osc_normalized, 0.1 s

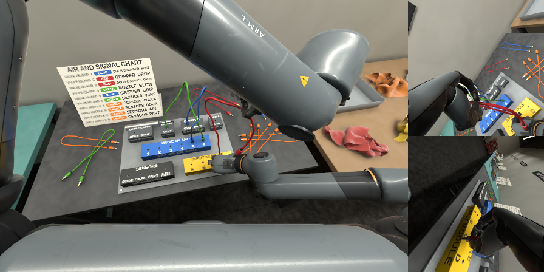R 380 -67 99, 51 0 -86, -3 100 -1, 6, tips 16 37 123, 25 58 124, 6 61 125, -13 53 121. L 408 -99 396, -4 34 -94, -99 -11 0, 0, tips 17 -36 108, 24 -52 109, 6 -45 64, -14 -43 56. Base. Head 0 57. Camera 120 0 715, 54 0 -84, 0 -100 0

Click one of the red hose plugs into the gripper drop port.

[0.059, -0.051, 0.037, 0.000, -0.029, 0.042, 1.00, 0.000, 0.000, 0.000, 0.000, 0.000, 0.000, 0.000, 0.000, 0.000, 0.000, 0.000, 0.000, 0.080, -0.072, 0.018, -0.001, 0.002, -0.018, 1.00, 0.000, 0.000, 0.000, 0.000, 0.000, 0.000, 0.000, 0.000, 0.000, 0.000, 0.000, 0.000, 0.000, 0.000, 0.000, 0.000, 0.000]
